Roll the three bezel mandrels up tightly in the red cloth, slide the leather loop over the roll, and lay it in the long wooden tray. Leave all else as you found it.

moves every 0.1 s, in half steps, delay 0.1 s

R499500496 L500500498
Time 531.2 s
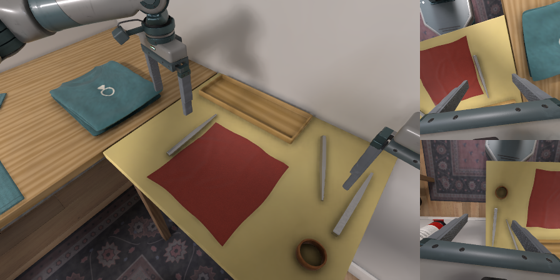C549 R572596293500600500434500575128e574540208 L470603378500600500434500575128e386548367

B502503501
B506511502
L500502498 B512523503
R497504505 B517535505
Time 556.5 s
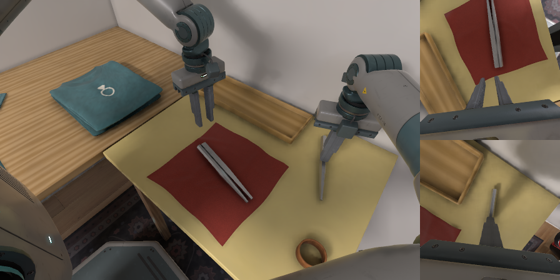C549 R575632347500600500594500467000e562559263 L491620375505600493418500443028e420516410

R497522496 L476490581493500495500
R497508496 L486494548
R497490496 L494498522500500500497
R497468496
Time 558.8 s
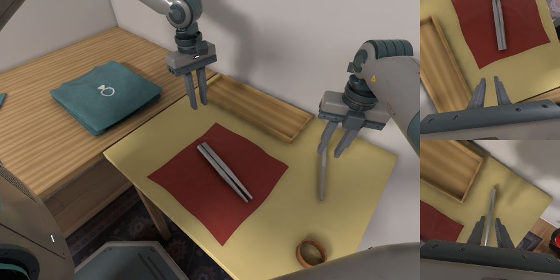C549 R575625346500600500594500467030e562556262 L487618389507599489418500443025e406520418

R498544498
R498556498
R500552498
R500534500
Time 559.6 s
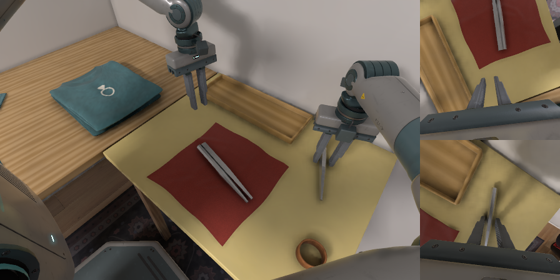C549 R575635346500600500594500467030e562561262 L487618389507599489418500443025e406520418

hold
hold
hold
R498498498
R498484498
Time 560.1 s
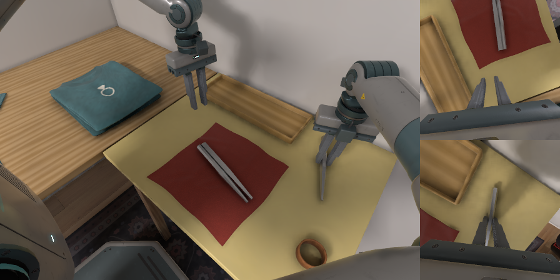C549 R575635346500600500594500467017e562561262 L487618389507599489418500443025e406520418

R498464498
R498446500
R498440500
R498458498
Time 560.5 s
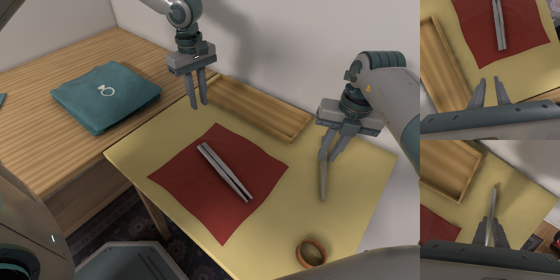C549 R575628346500600500594500467017e562559262 L488618389507599489418500443025e406520418

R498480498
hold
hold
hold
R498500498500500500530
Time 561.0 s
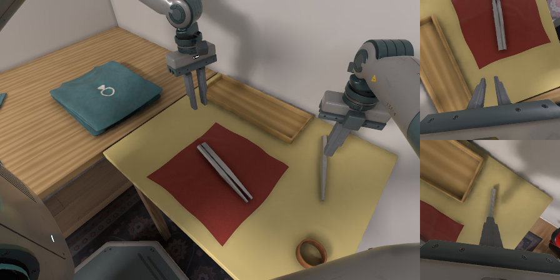C549 R575625346500600500594500467000e562556262 L488618389507599489418500443025e406520418

hold
hold
hold
R498506500
R498522500
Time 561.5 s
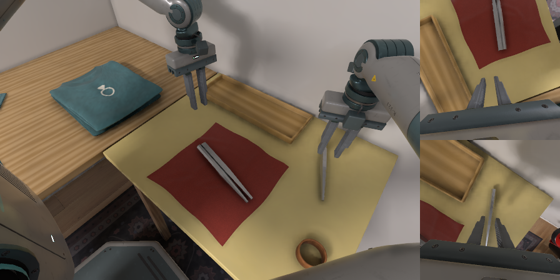C549 R575624346500600500594500467030e562556262 L487618389507599489418500443025e406520418

R498540502
R498548502
R498546500
R498540500
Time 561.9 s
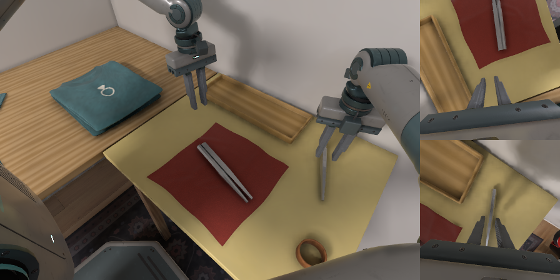C549 R575630347500600500594500467030e562559262 L487618389507599489418500443025e406520418

R498534498
hold
R498510498
hold
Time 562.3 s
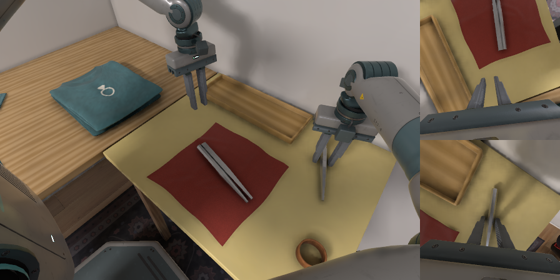C549 R575635347500600500594500467030e562562263 L487618389507599489418500443025e406520418

hold
R498504498500500500494
R498502498500500500481
hold
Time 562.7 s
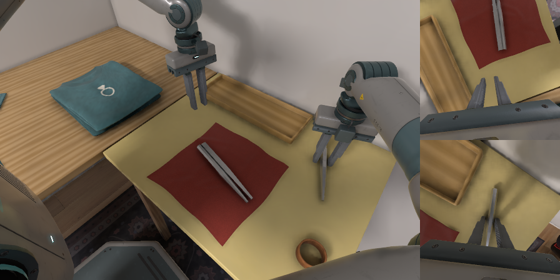C549 R575635347500600500594500467017e562562263 L487618389507599489418500443025e406520418

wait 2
R498500498500500500493
hold
R498498498500500500504
R498484498
R498466498
R498444500
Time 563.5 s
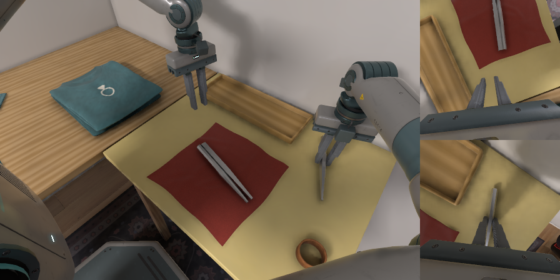C549 R575635347500600500594500467017e562562262 L488618389507599489418500443025e406520418

R498436500
R498448500
hold
hold
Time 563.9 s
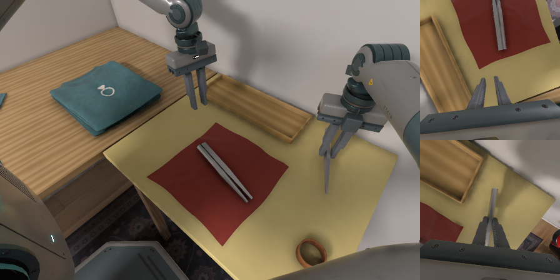C549 R575625347500600500594500467017e562557262 L487618389507599489418500443025e406520418

hold
R471498498500490500500
R442496496500478500500
R405494495500466500500
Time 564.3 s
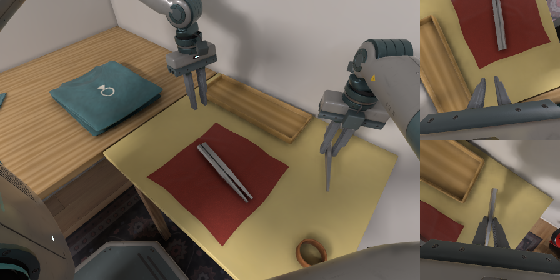C549 R574624347500600500595500468017e562557262 L488618389507599489418500443025e406520418

R380492494500456500500
R362492494500450500500
R356492494500446500500
R354492494498446500500e494490528
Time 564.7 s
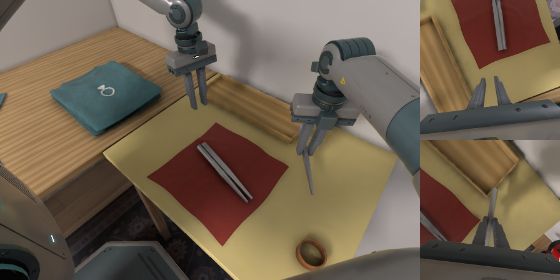C549 R555623346501600500600500491017e563556261 L487618389507599489418500443025e406520418

R354492494498446502500e490486539
R352492494498446502500
R352494494498446502500
R360492495500448500500
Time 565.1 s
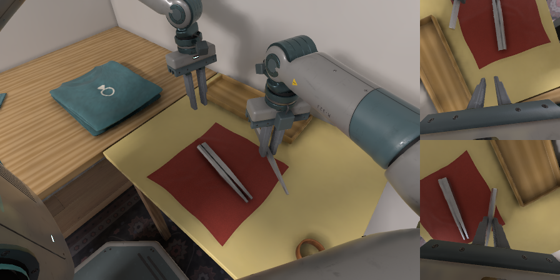C549 R527622345500600500596500528017e561555268 L487618389507599489418500443025e406520417

R372494494500454500500
R397502495500462502500
R423514496498472502500
R454530497498484502500
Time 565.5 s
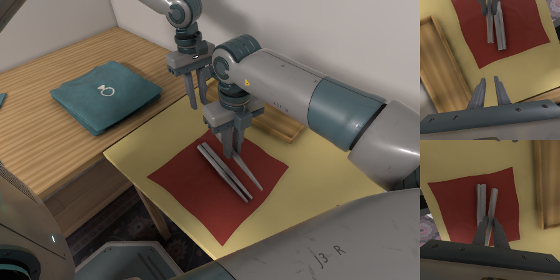C549 R508621344501600500586499550017e558554276 L487618389507599489418500443025e406520417

R477542497500492500500
R491544498
R498540498
R500526500
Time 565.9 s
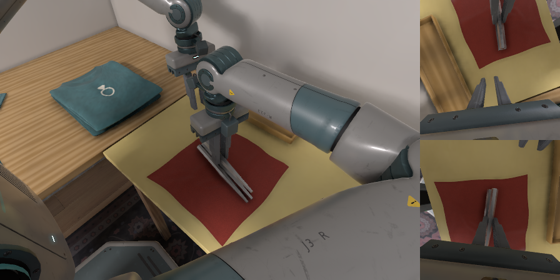C549 R502628344500600500582500557017e557560279 L487618389507599489418500443025e406520417

R500514498500500500510
R500504498500500500505
hold
hold
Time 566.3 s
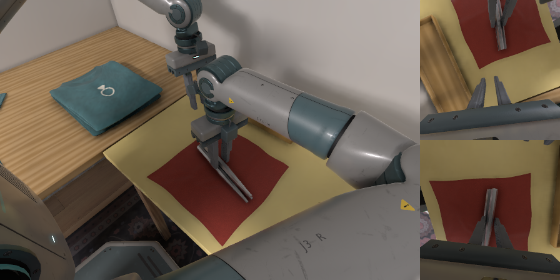C549 R502631344500600500582500557022e557561279 L487618389507599489418500443025e406520417

R500498498
R500476498
R502456500
R510452500502500502500
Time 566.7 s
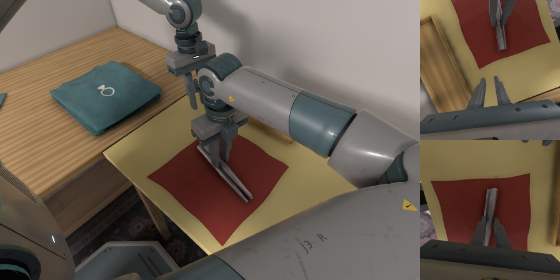C549 R502627344500600500582500557022e557559279 L487618389507599489418500443025e406520417

R524464497502500502503 L501502496
R546484496505500503500e517484456 L515508483
R568498494505500505500 L534514466
R587506494508500507500 L554520448
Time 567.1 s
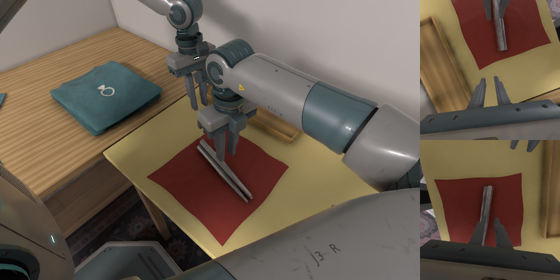C549 R509623344498600502582500557025e559556273 L490619387507599489418500443025e409520416

R601510493509500506500 L568524437
R607510494511500506500 L573528431e590510461
R607510494511500506500 L572528432
R597508494509500504500 L559524441
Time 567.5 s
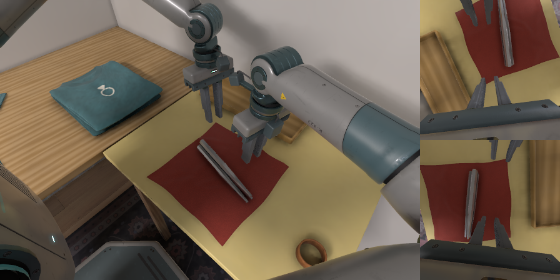C549 R525624343494600507582501557025e562558262 L500623377507599489418500443025e420522412

R581508495507500505500 L547520453
R551506498 L529512473
L512506487
R504500501502500498500
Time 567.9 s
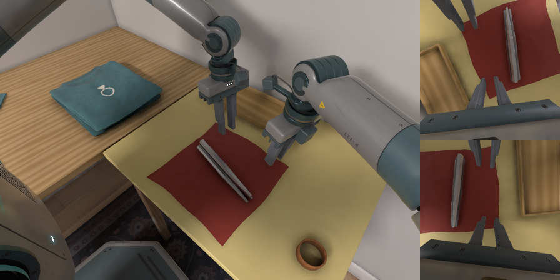C549 R538625342491599511582501557025e564560253 L509626370507599489418500443025e431524406

hold
hold
R500524502 L501524504
R503548504 L505546505
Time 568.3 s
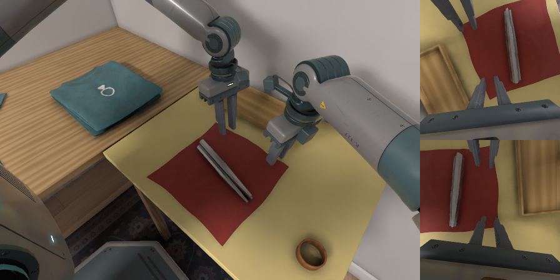C549 R539625342492599511582500557025e564560252 L509626370507599489418500443025e432525406

R501558504 L505558505
R500550502 L503550504
R498530500 L498532502
hold
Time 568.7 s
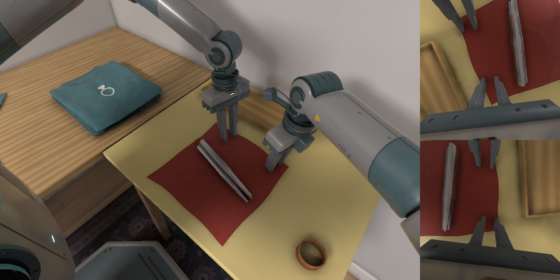C549 R539634343492599511582500557025e564564253 L510634370507599489418500443025e434530407

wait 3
R498504500
R498506500
hold
R496506499 L496508499
R495506497500500500495 L493508497500500500495
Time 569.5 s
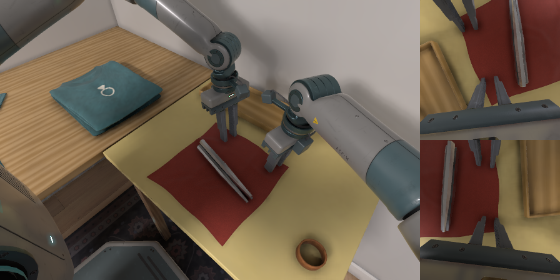C549 R539634343492599512582500557025e564565253 L510634370508599489418500443025e434531407

R493506495 L491508496
R491508496500500500494 L489508494498500500490
R491506494 L489506494
R491506496498500502496 L489508496498500502496
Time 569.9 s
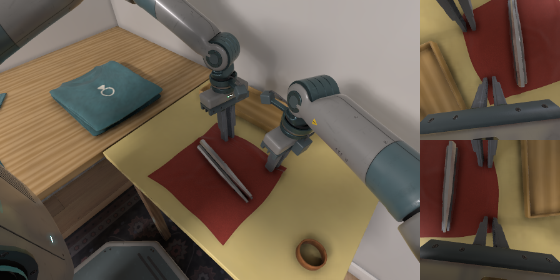C549 R538634343493599512582499557014e564565252 L509634370508599489418501443013e433530407

R493508495
R495508497498500500497
hold
R498506498500500500497 L494508499500500500497
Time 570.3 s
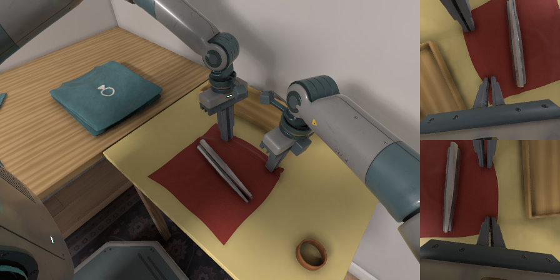C549 R538634342492599512582500557005e564565252 L509634370508599489418500443009e433530407

hold
R500508498500500500505 L496508499500500502504
R498502500500500500500 L498502500500500500500
hold
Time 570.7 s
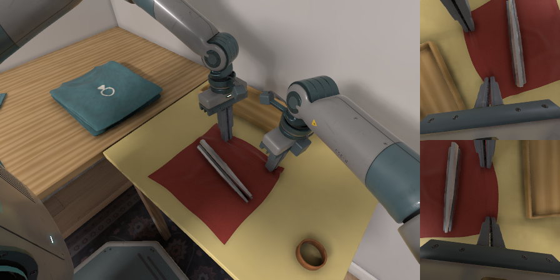C549 R538634342492599512582500557004e564566252 L509634370508599489418501443005e433530407

hold
hold
hold
L498502498500500500497
L498504498
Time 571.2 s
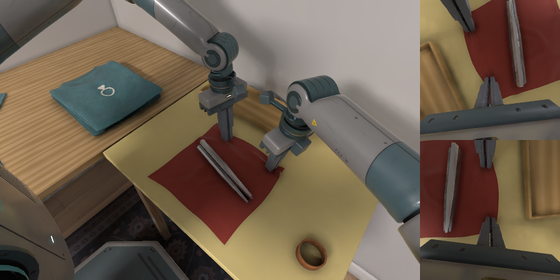C549 R537634342491599512582500557004e564566252 L509634370508599489418501443005e433530407

R498504500500500500495
R498506500 L498506500
L498508500
R500508500
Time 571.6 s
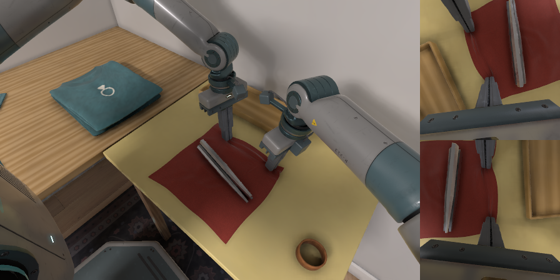C549 R537634342491599512582500557002e564566252 L509634370509599489418501443002e433530407

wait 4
L498510498
hold
hold
R491482494 L491494496
R481456488498500498500 L484480491
R472434481 L476466485
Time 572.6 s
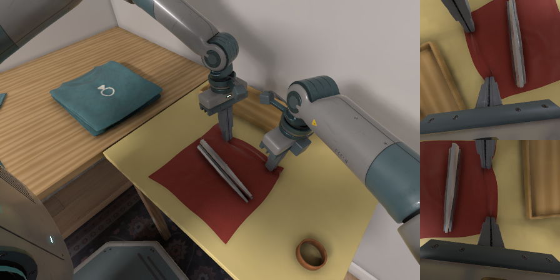C549 R537633342491599512582500557002e564564252 L508634369509599489418501443002e433529407

R464424475498500498500 L472456481500500502500
R457428470 L469454480
R453434469 L467460480
R446448464 L467466480
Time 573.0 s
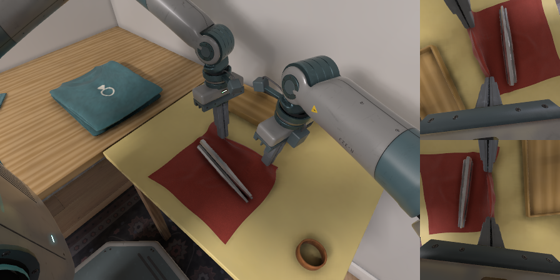C549 R532622339492599512582500557002e564559251 L505628367508599489418500443002e430525407

R438460460 L464472477
R433470455 L460478474e480470500
R431480453e501476494 L457484472e482472500
R431494453 L460492474e484476499
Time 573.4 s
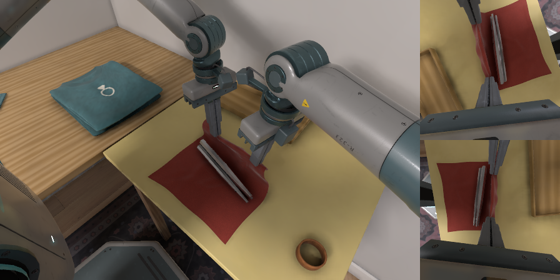C549 R522614332492599511582500557002e565555249 L499622363508599489418500443002e427520408

R431508455 L464498477e488484501
R436526456 L470504482e492490500
R443538461 L474506485e492492502
R450552466500500500500 L476512485e496496501
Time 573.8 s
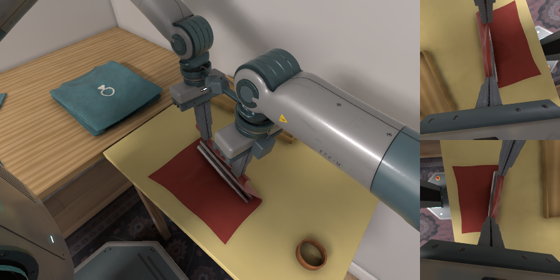C549 R509615323492599511582500557002e565555248 L492621358508599489418500443002e424516407

R457560472 L476516485e498498500
R469560480 L479518486e498502502
R481554486 L481520488e500502502
R488552492 L481522488e500504502
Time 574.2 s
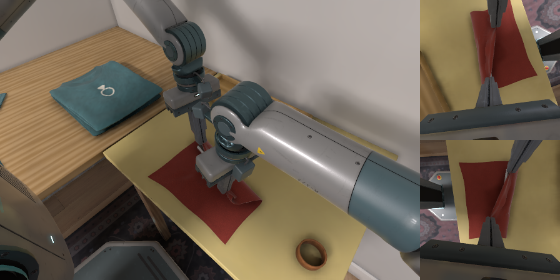C549 R503623319493599511582500557002e565559248 L489623356508599489418500443002e424516407

R492554493500500500511 L481524488500500500511e502504502
R493542495 L486518491e500504502
Le498502502
R498508500
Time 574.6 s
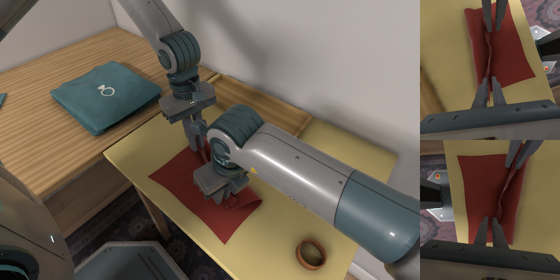C549 R502632318492599511582500557013e564565248 L487626354508599489418500443013e425517407

R496502499500500500509 L493502497500500500510
R483498489 L479500488e495486497
R469496478500500500504 L464496477500500500503e496456480
R466490474 L460488474e497432466
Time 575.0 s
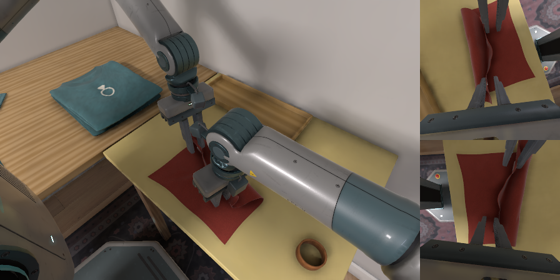C549 R501633317492599511582500557022e564566248 L485627353508599489418500443023e425516407

R473486477 L464480475e496426460
R490474482 L474472481e490438470
R505468485 L478472482e488448474
R521470485 L477484478e501438455
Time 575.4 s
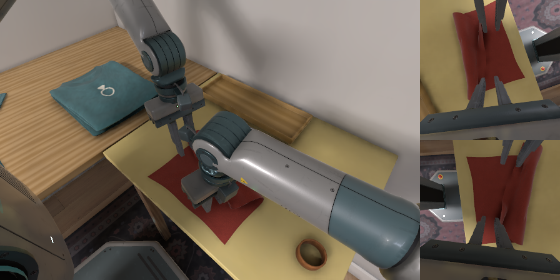C549 R497629313492599511582500557026e564563248 L479623349508599489418500443026e424503400

R531478483 L471502469e521424424
R544490476 L465522460e546410380
R550498473 L462532457e558416359
R539502480 L471526469e545444392
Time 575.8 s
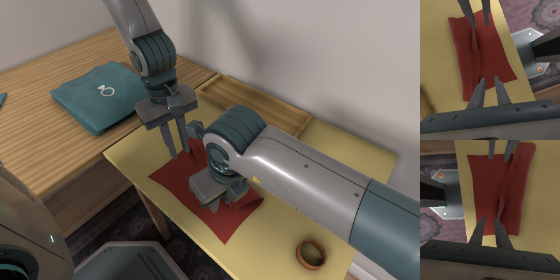C549 R502626310492599511582500557026e565561241 L475622345508599489418500443026e428493388

Le520474449
hold
hold
hold
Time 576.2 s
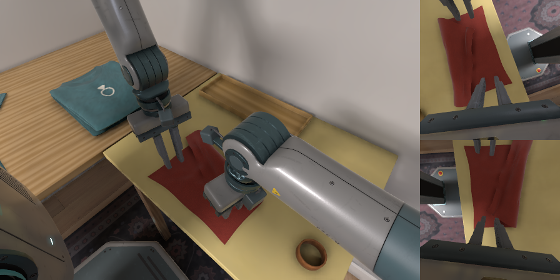C549 R507626308492599511582500557026e565561235 L472625341508599489418500443026e435485373

hold
hold
L497502496
R498502500 L497502496
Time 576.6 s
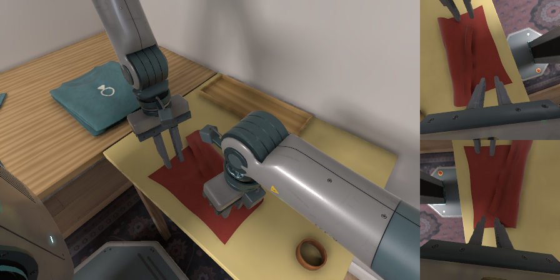C549 R507626308492599511582500557026e565561235 L472625341507599489418500443026e435485373

hold
hold
hold
B496500500
B486500500
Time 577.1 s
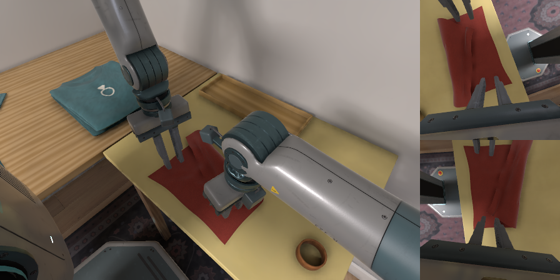C549 R507626308492599511582500557026e565561234 L472625340507599489418500443026e435485373

B477500500
B477500500
L495500495
hold
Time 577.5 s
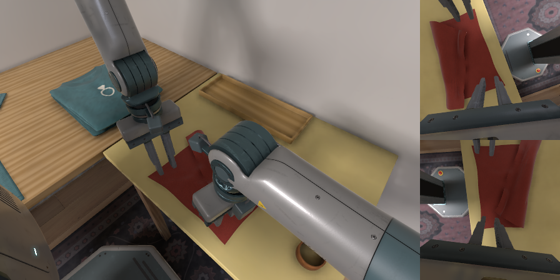C549 R501625302492599511582500557026e560561229 L466625335508599489418500443026e430485367

hold
hold
hold
R492496493
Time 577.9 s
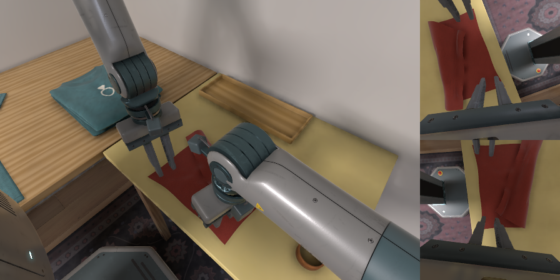C549 R502626303492599511582500557026e559561229 L467626335507599489418499443026e430486368

hold
hold
hold
hold
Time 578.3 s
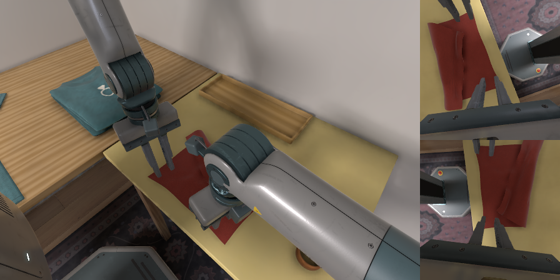C549 R501626302492599511582500557026e559561229 L466625334507599489418500443026e430485367

hold
R498504498 L496504499500502500500
R498516502 L496516499500510500500
R501532504 L496530501500520498500
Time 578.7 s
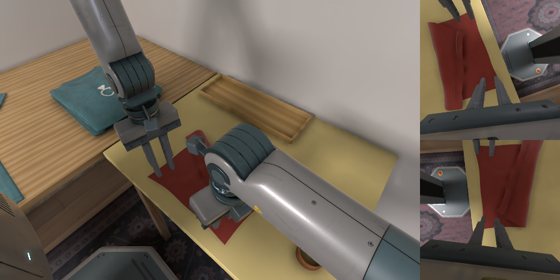C549 R501626302492599511582500557026e559561229 L466625334507599489418500443026e430485367

R501540504 L496540503500522498500
R500538502 L496540501500518498500
R498532500 L496538499
R498526500 L496532499
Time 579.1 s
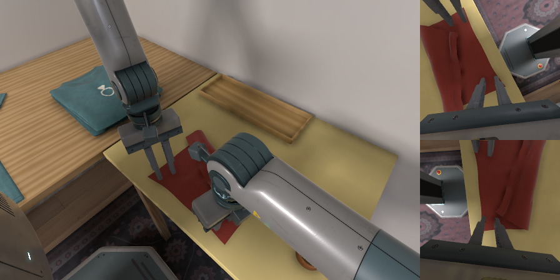C549 R502632303492599511582500557026e559565229 L466632335507599488411500454026e435490367

R498518500 L496522499500502500500
hold
hold
hold
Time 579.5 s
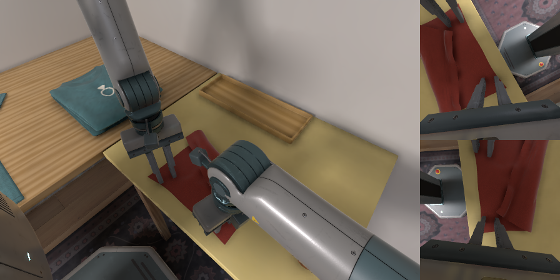C549 R502634303492599511582500557026e559567229 L466634335506599488411500455026e437491366

hold
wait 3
R498506502 L498508500
R501506504502500500494 L500508502500500500494
R503506504 L503508504
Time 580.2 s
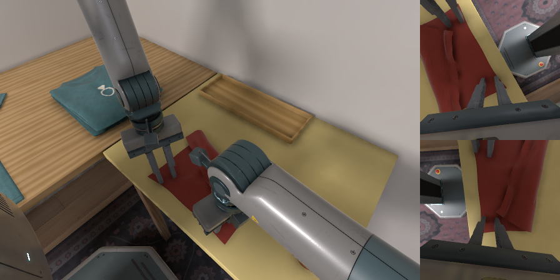C549 R502634303492599511582500557022e559567229 L466634335506599488411500455026e437491367

R505506505500500500494 L503506505500500500490
R507506505 L505506505
R505506505500502498495 L503508505500500498495
hold
